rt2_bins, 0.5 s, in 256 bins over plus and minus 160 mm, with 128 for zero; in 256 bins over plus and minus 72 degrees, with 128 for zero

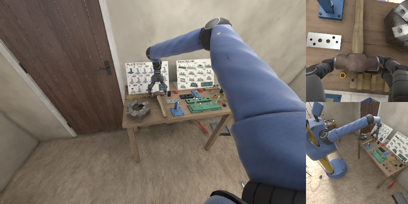R 886 -255 863, -27 3 -96, 4 100 2, 109, tips 0 -67 176, 15 65 178, -15 65 178. Base. Head -14 38. Camera 143 -26 1382, 76 -19 -62, -24 -97 0

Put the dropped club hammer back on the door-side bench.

0 132 128 110 128 137 128 96 128 128 128 128 128 128 128 128 128 128 128 128 128 128
